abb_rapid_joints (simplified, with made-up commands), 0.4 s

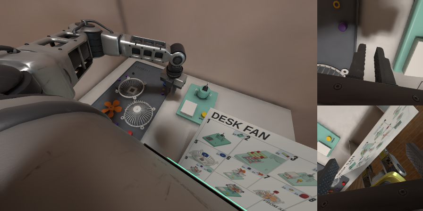R joints 157 56 -121 107 -49 107 -98, 325 -270 456, 0 0 -100, -58 -82 0, 110. L joints 75 41 -93 98 77 -79 57, 445 176 77, 0 0 -100, -1 -100 0, 16. Torso joints 430. Base. Head 32 57. Camera 99 37 510, 46 29 -84, 53 -85 0
T_ROB_R: MoveAbsJ [157.4,55.9,-120.6,106.7,-48.9,107.0,-97.5], v10, fine, tool0;
T_ROB_R: g_MoveTo 110.0;
T_ROB_L: MoveAbsJ [75.2,41.4,-92.6,97.9,77.0,-79.3,57.1], v10, fine, tool0;
T_ROB_L: g_MoveTo 15.5;
Set_torso [430.4];
Set_base [0.0,0.0,0.0];
Set_head [32.1,57.1];

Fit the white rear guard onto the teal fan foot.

T_ROB_R: MoveAbsJ [157.3,56.0,-120.7,106.9,-49.0,106.9,-97.5], v10, fine, tool0;
T_ROB_L: MoveAbsJ [75.5,61.5,-94.3,106.2,78.0,-76.0,51.8], v300, fine, tool0;
Set_torso [431.3];
